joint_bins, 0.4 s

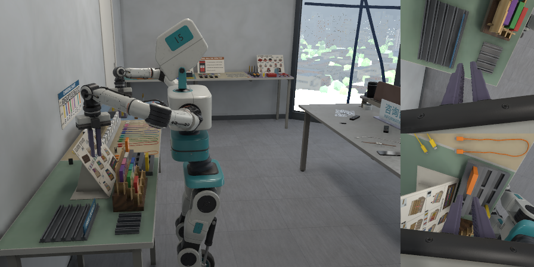R joints 134 67 -122 100 -61 92 -69, 418 -338 292, -3 21 -98, -99 -15 0, 19. L joints 127 61 -110 93 108 -101 -35, 451 371 322, 1 -1 -100, -91 -42 -1, 14. Torso joints 393. Base. Camera 157 1817 864, -9 -95 -31, -100 10 0

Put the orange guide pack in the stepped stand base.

106 157 121 157 117 88 153 68 128 128 128 128 128 128 128 27 128 128 128 128
